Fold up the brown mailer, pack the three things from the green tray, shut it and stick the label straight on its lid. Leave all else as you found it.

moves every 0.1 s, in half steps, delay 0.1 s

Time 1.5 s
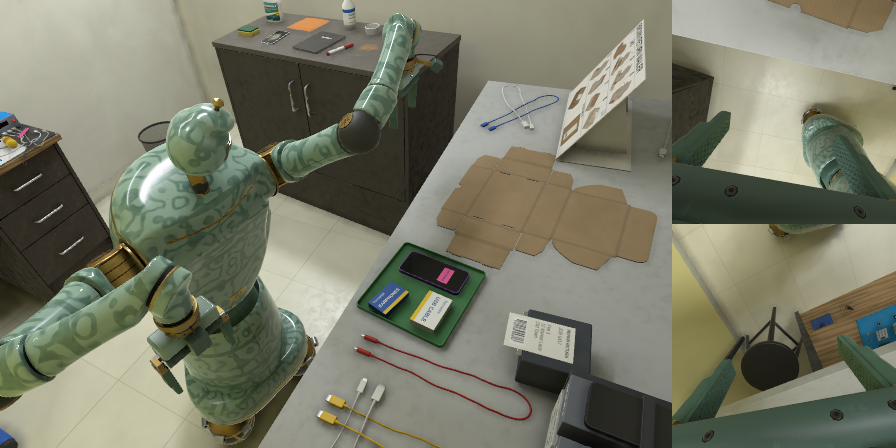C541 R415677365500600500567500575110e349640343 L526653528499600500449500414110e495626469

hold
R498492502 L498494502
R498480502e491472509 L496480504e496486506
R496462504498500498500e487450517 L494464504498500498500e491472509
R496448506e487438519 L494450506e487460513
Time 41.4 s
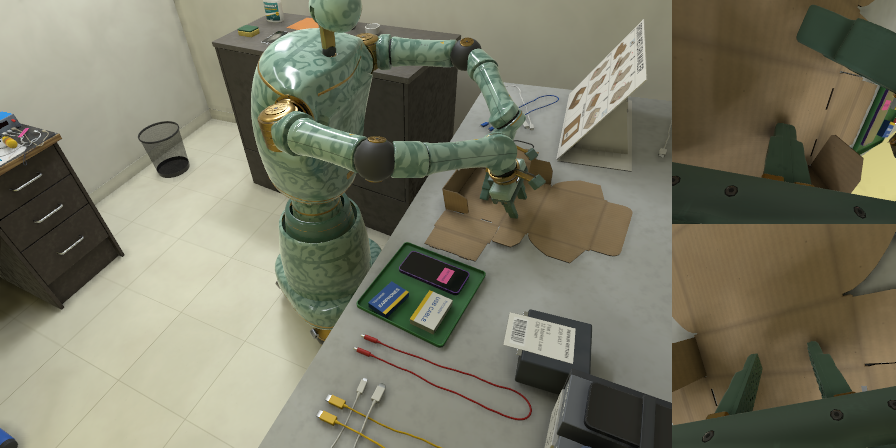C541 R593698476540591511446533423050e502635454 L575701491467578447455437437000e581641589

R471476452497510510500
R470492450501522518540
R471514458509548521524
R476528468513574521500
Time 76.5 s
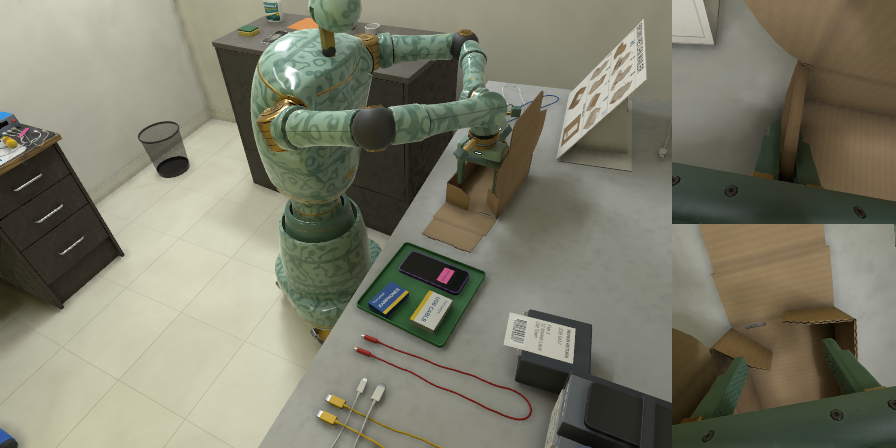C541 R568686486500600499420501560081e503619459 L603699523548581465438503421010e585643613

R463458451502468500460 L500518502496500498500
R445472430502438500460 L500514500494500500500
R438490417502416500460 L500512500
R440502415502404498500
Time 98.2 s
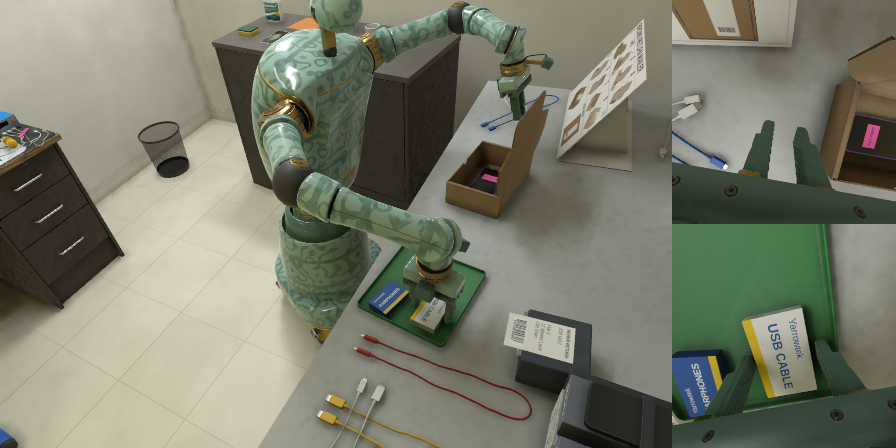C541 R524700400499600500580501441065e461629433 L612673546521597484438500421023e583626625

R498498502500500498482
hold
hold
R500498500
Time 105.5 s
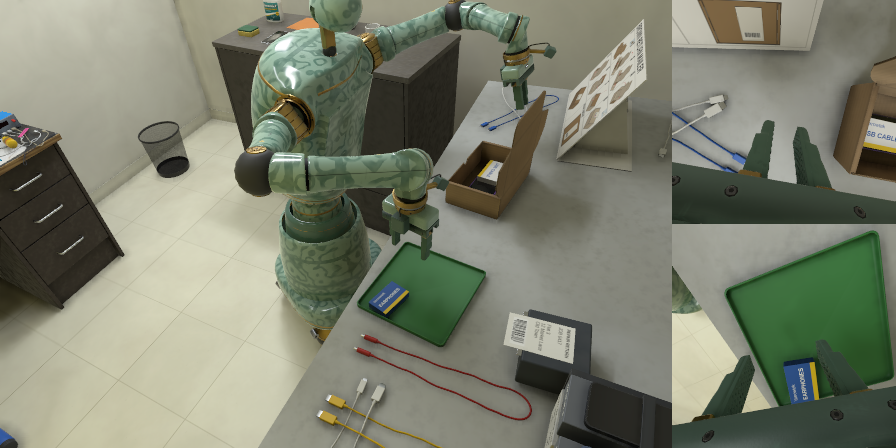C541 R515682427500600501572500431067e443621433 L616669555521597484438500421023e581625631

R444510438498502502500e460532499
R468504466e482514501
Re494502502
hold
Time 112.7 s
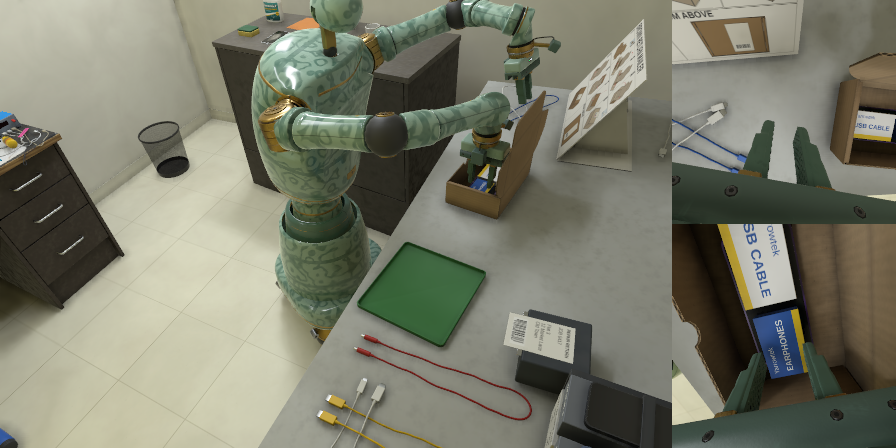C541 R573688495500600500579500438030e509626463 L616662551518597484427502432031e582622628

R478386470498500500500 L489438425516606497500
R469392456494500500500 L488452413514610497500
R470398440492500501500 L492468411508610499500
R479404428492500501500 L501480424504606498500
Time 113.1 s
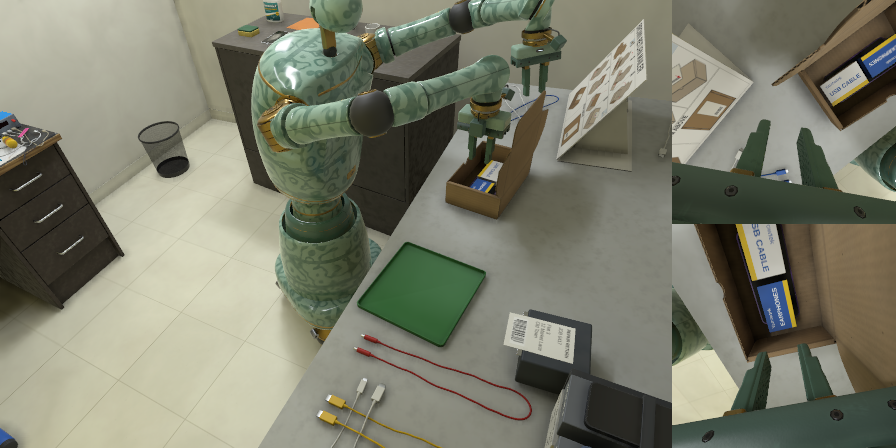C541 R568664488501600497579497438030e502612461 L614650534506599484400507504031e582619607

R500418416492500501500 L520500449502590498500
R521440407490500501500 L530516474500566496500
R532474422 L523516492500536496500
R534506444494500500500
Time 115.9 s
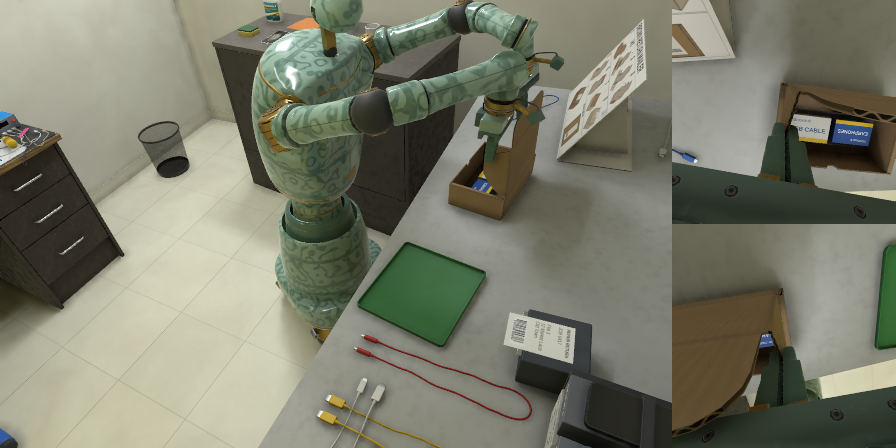C541 R571661479497600501440499420002e503611462 L603660522515598488437500422002e579616599

R472524524482516473500 L470522520476486472500
R464534523473504464500 L470534530469498462500
R462544523467502458500 L468542530463500455500
R464550521465502455500 L470550530463498453500
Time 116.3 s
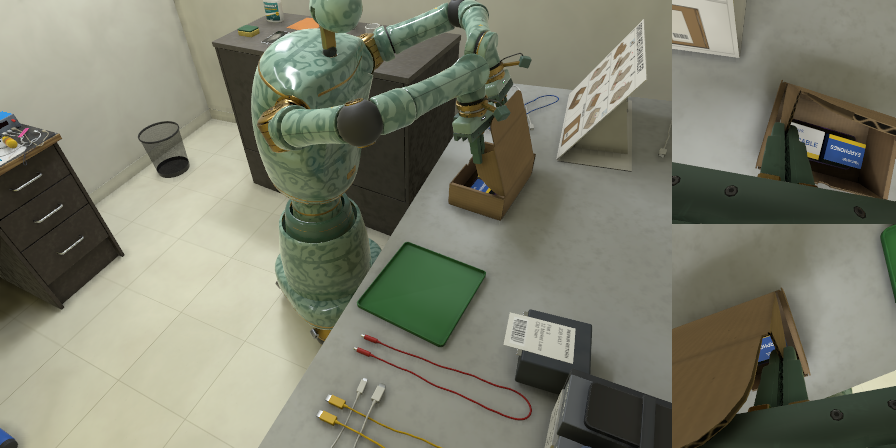C541 R566666485522596484432503427002e496612454 L596666525540587470446497416002e581616611

R469554518465502455500 L474554526461498453500
R475554512467502458500 L481554519463500455500
R481552509469502460500 L485550515465500459500
R486542503472500468500e532494532 L491540511472500468500e508552507
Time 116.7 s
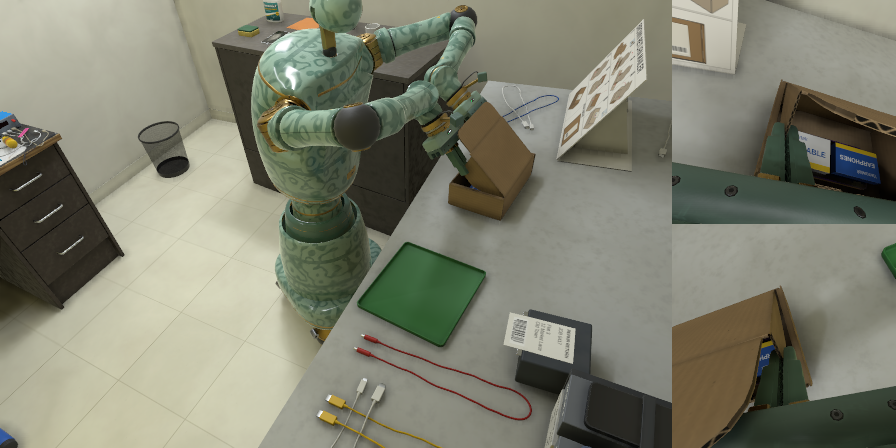C541 R561677489552576461434507425002e494613453 L591677530566555450444493418002e583627621

R490532499478500476500e531484538 L495530508480500474500e504558502
R492518497489500487500e518486527 L498516506489500487500e502546506
R496504496498502500500e504494504 L502502504498500498500
R499482492509500519500 L508480503515502515500
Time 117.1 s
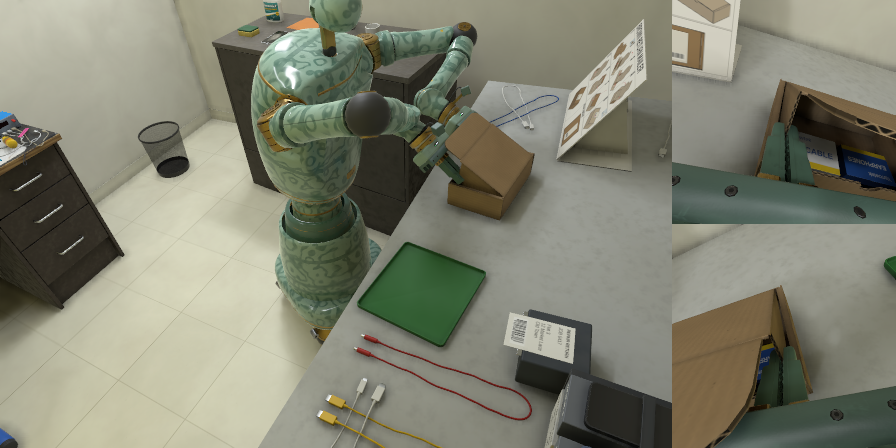C541 R560682490563562453436507423002e500611459 L589682530573538444442493419002e585640620

R501466488518498535500 L512464501528504526500
R505456484523496542500 L516456497534504533500
R507456482523494542500 L518456497534506533500
R507466484516494531500 L516466499526508524500
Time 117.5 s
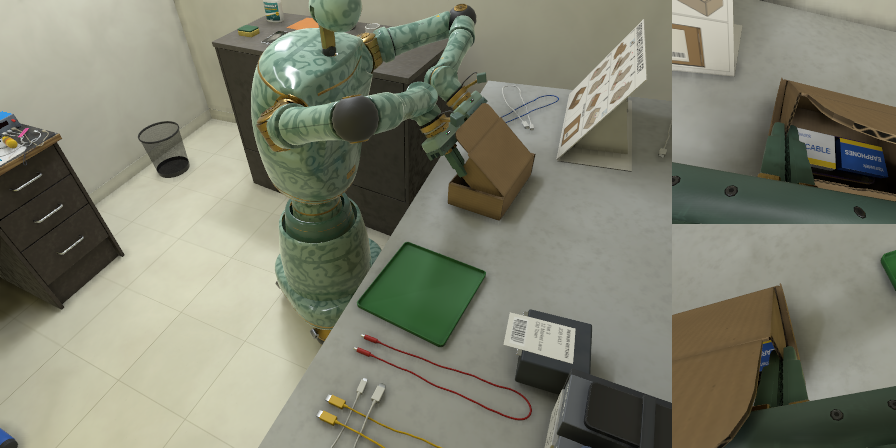C541 R561675488545582465438501422002e494610454 L591675530561563452439499421002e583627622

R505478490507494519534 L512478501515506513534
R500488494 L506488500
R500494496500500500500 L502492500
hold
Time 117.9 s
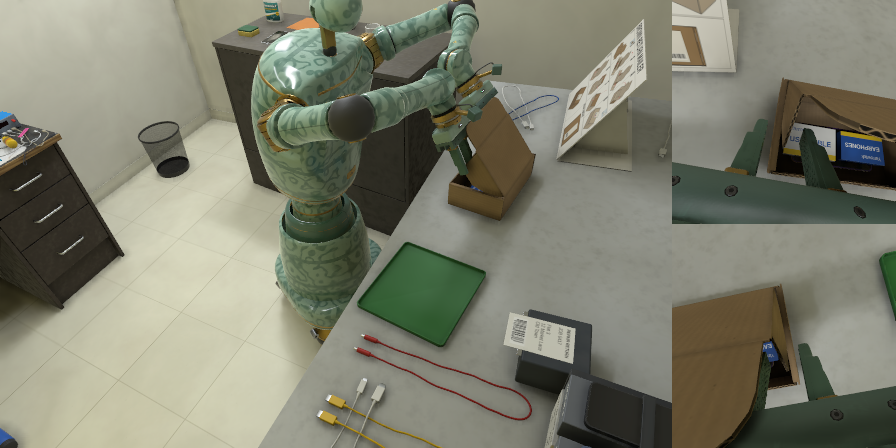C541 R561672487535589471441497419036e491608453 L593671530553573457436502423036e582620622

R498498500
R494492506498500498500 L494492506498500498500
R489482509496500496500 L485486513496500496500
R479476517493500491500 L472482522493500491500
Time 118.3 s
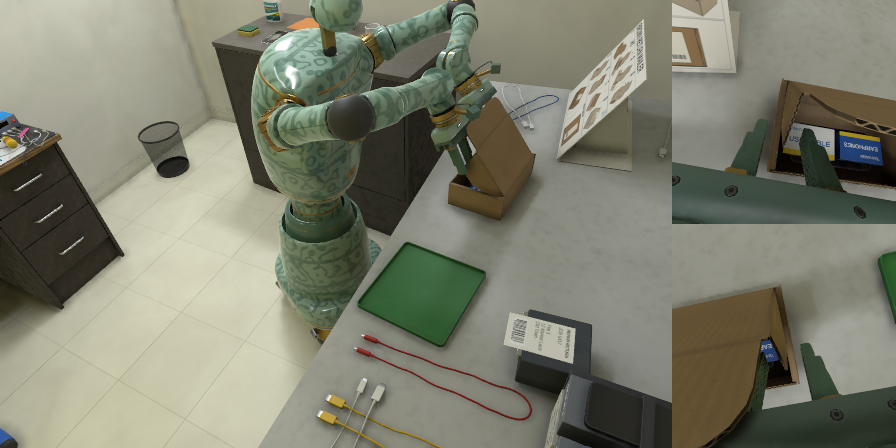C541 R561671487536588471441498419036e491608453 L593670530554572457436501423036e582620623

R472474520489500487500 L466482528491500487500
R481482515 L475488518493500489500
R492494505
R498500500500500500500 L500500500
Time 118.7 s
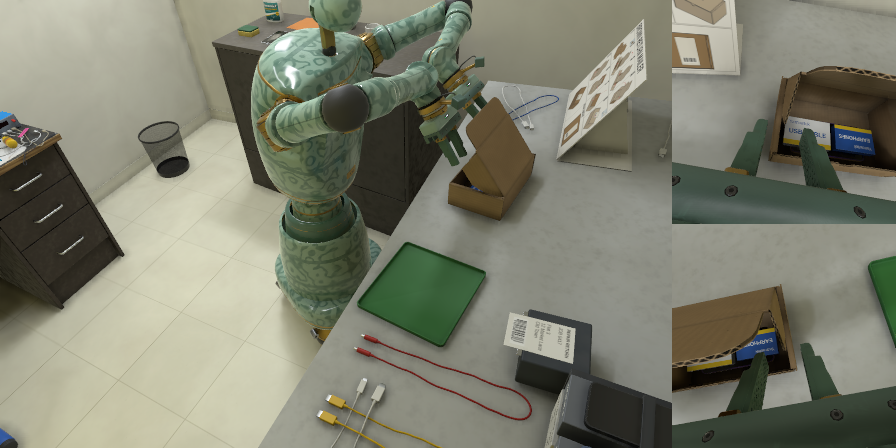C541 R557666490542584466441497420036e489604454 L587667535559565453436502423036e581619627

hold
R498498502502500498500 L498498504
R494496498521504487500 L501500518
R489492491542508473500 L504504532502500504500
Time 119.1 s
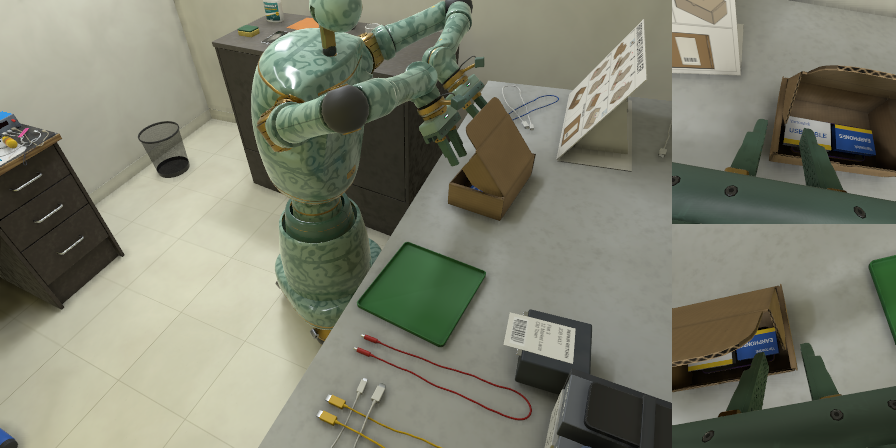C541 R557666490544584468441500420036e489604454 L587667535559566453436502423036e581619627

R485488485565510463500e396582408 L511510541507502519500
R483484483581512460500 L521514546513504537500e484502561
R487480485589510466500 L533518540517506547500
R493476485594506473500 L538520531516506551500
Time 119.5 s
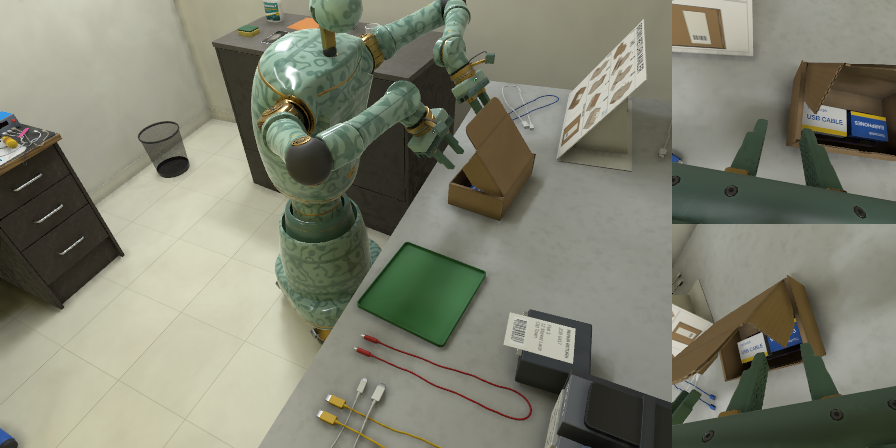C541 R553664487564577506441553439036e469620437 L591670544544578457435495424036e578621638

R499474488598502479500 L537526515518504551500
R505472488599498485500 L534530498518504549534
R509470491597492493500 L531536482521504548500
R513470491592488497500 L528536474521504546500
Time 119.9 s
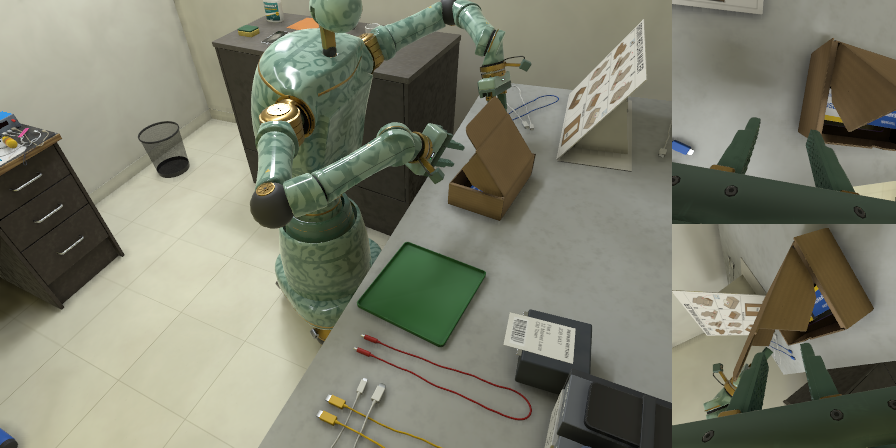C541 R553659485572547551450586491036e448640431 L599676546510594467437480425066e579622637

R517472493592482503500e515588509 L524532474517504539500
R518472497592474507500 L518524479514502531500
R516474501582472508500 L511514489509500517500
R512478503564474507500
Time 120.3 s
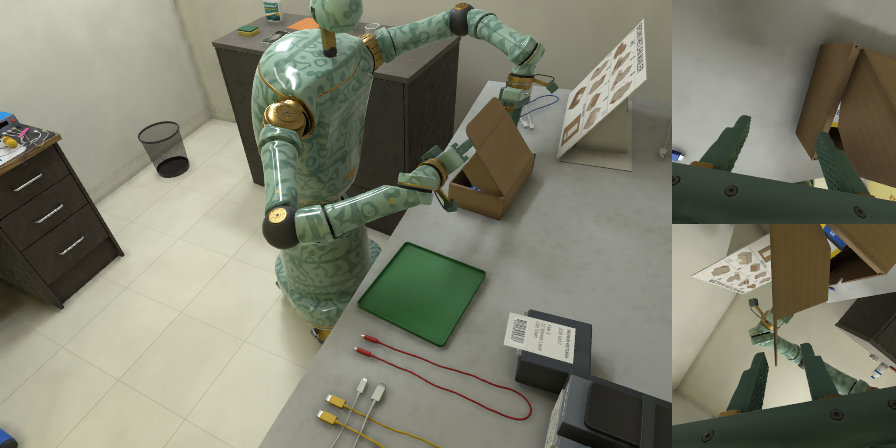C541 R557653484561506579443573538036e450657432 L603683541482596479442473424070e583625620

R506486504538482503500 L498498502500500500500
hold
hold
hold
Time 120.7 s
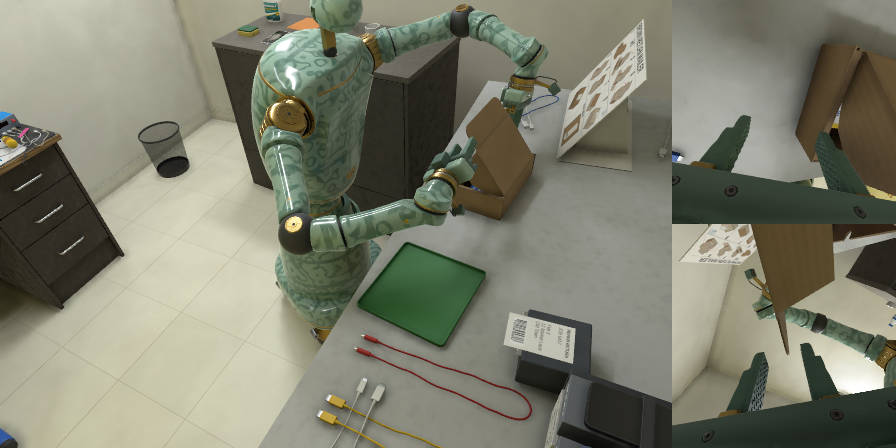C541 R558651485553489584437562547036e457665435 L604683541482596480442473424070e583626618

R512496527 L493516487498500498500
R524490552500502502500 L488530475496500498500
R524490550 L491530479496500498500
R518492535500500500486 L495522492
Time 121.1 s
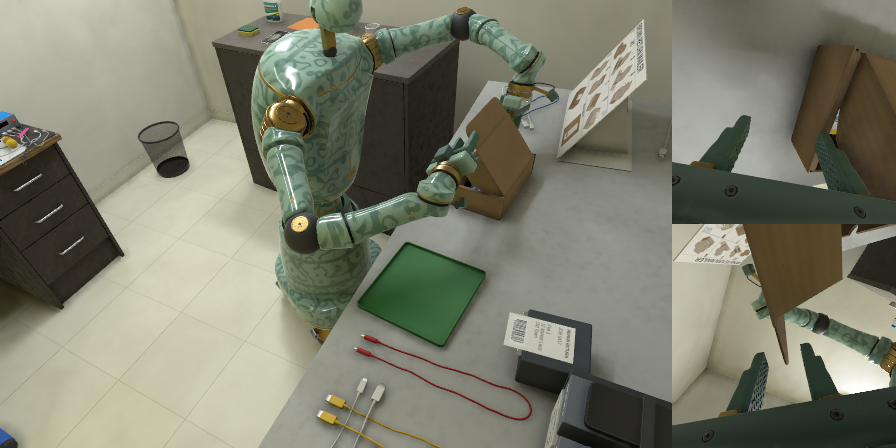C541 R561650491553489584437561548036e460666436 L602688538483596478441472424070e584628617

R509496519 L498522500
R504500504500500500478 L498528502
R502500500 L498528502
hold
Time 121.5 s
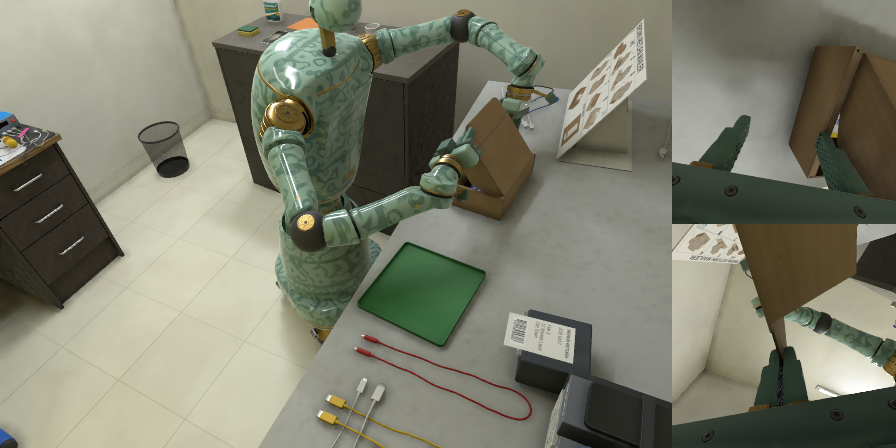C541 R563649495553489584437562548002e464666437 L602689537482595475442469425071e584630617

hold
R502502500496500498500
R498506502485500481500
R496510504469502460500
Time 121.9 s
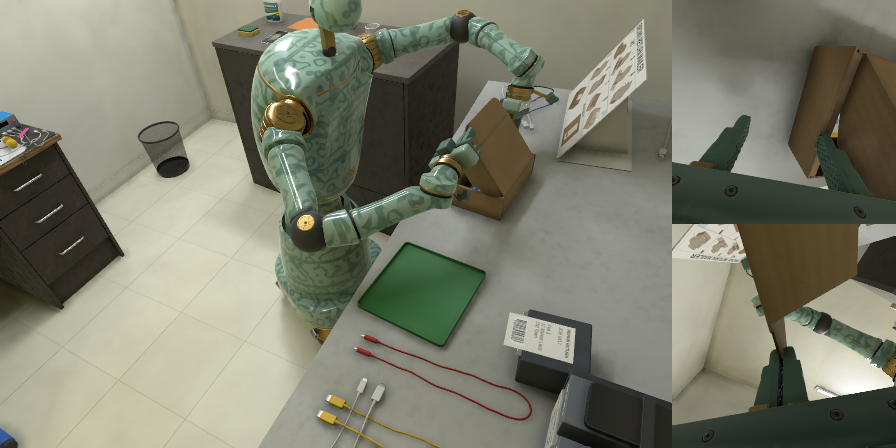C541 R563650495553489584439564547002e464666437 L602689537481595474442468425071e584630617

R494516506454502441500
R496522504445502430500
R498528502441502424500
R502530498439502421500
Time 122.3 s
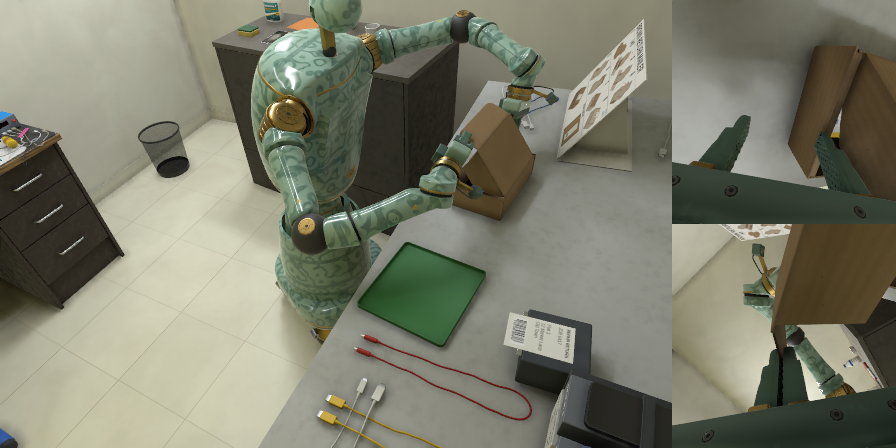C541 R561654496549495587476595519002e464669438 L602689537481595474442468425071e584630617

R506530496439502421500
R508528495443502424500
R508522495452502436500
R508514495467502456500
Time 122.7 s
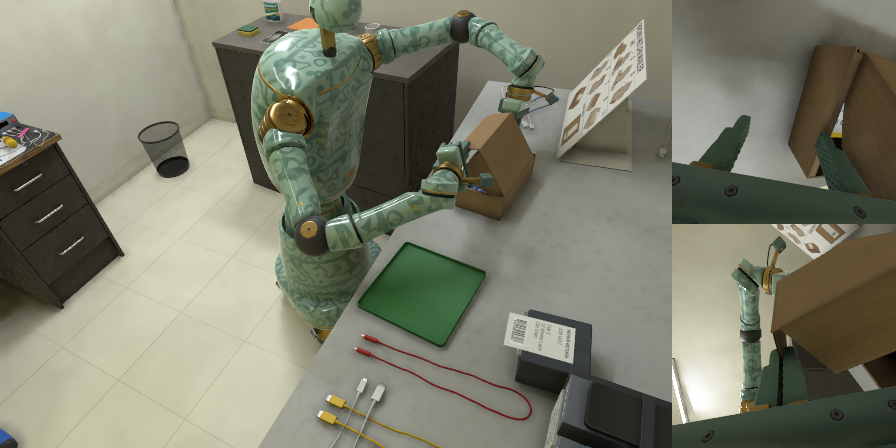C541 R562661496549506587530593477002e465672439 L602689537481595474442468425071e584630617

R504502498489502483500
R498492502511502513500
R494480504535500543500
R494472504550500562500
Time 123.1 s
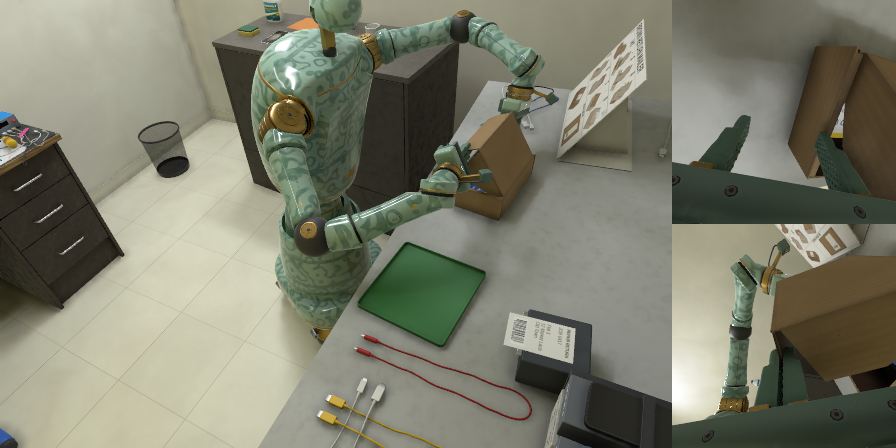C541 R562661496550506586532591475002e464672440 L602689537481595474442468425071e584630617

R498470502551498566500
R500476500544498555524
R500486500526498532500
hold
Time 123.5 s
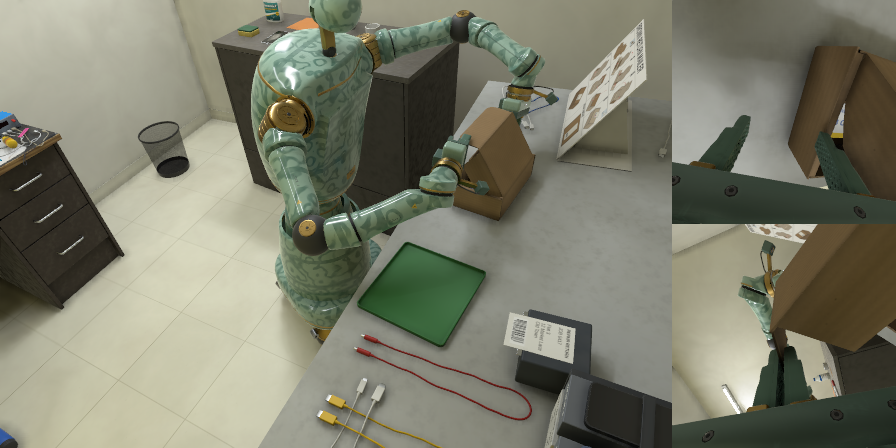C541 R561655496550498587489599508019e464671439 L602689537481595474442468425071e584630617

R502500500
R502502498
R495502488
R486498475496502500500
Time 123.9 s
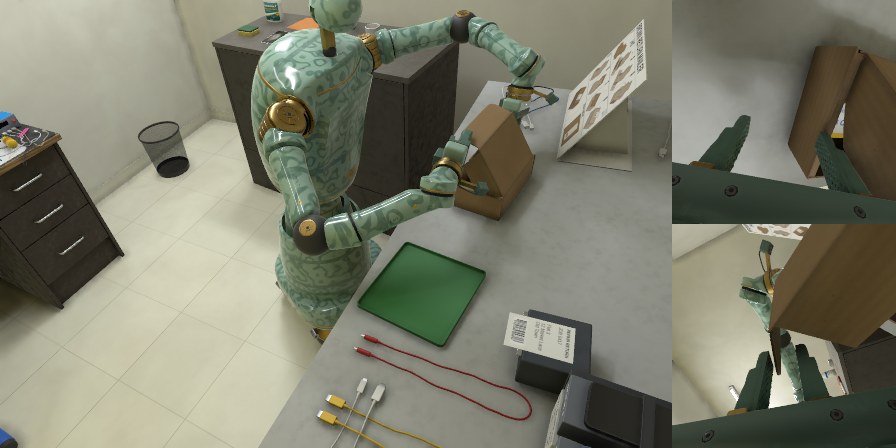C541 R561655496549498587488599510026e464670439 L602689537481595474442468425071e584630617

R475488460478506496500
R469474452455508491500
R484458469429508487500
R505446490409508483500
